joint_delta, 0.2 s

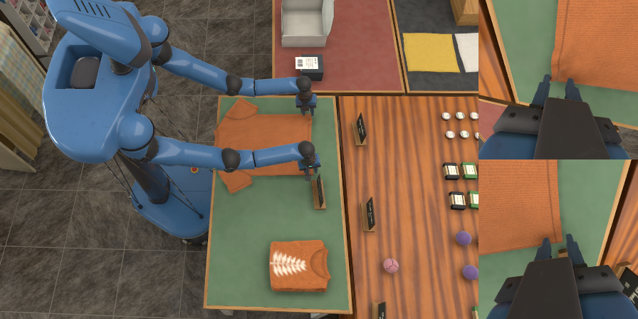R joints -10 48 47 0 -83 -88, 731 -101 39, 20 3 -98, 97 14 21, 33. L joints 0 46 52 2 -85 -98, 731 213 39, 21 -3 -98, -97 14 -21, 33. Torso joints 619. Base. Camera 507 -840 1699, -6 43 -90, 100 4 -5

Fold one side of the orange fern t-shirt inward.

R500496547500456500500 L500501538500461501500 B500500500
